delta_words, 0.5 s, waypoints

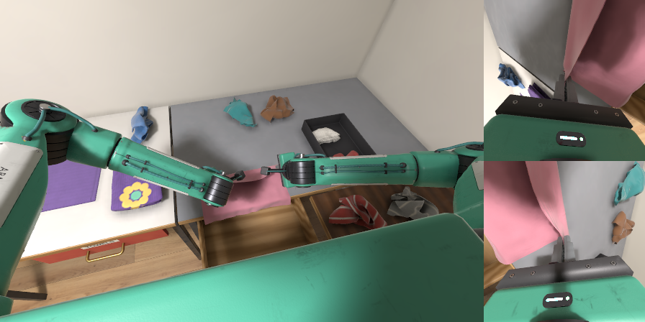R 141 654 438, -14 80 59, -18 -61 77, 2. L -128 653 373, -31 78 54, 19 61 -77, 2. Base. Head -12 54. Camera 1508, 0 81 59, 100 0 0

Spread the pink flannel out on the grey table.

R right 6 down 20 near 23 tipaway 14 tipleft 3 open 1 L right 6 down 21 near 25 tipaway 14 tipleft 3 open 1 B500500500
